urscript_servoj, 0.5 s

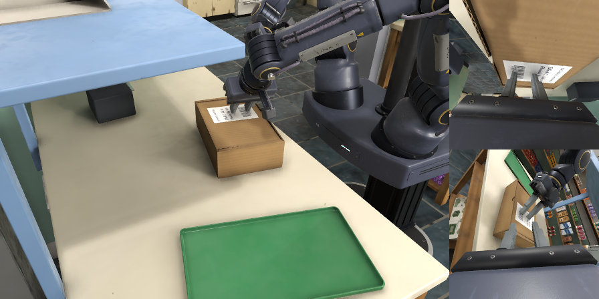R joints -26 0 -44 138 78 49 -25, 377 -125 140, 53 77 -35, 52 3 85, 30. L joints -12 35 8 93 15 51 -88, 470 -24 89, -4 -59 -81, 99 -12 3, 28. Torso joints 369. Base. Camera 830 718 542, -32 -75 -58, -92 40 -1
servoj([-0.4571, -0.0040, -0.7632, 2.4102, 1.3569, 0.8545, -0.4340]) # right
rq_move(184) # right
servoj([-0.2029, 0.6056, 0.1451, 1.6217, 0.2589, 0.8878, -1.5324]) # left
rq_move(190) # left
set_torso([0.369])
set_base([0.000, 0.000, 0.0000])

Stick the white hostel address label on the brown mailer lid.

servoj([-0.4045, -0.0177, -0.8075, 2.3351, 1.1658, 0.9811, -0.3321]) # right
servoj([-0.1022, 0.4828, 0.1400, 1.5997, 0.2495, 1.0659, -1.5871]) # left
rq_move(191) # left
set_base([0.000, 0.000, -0.0002])
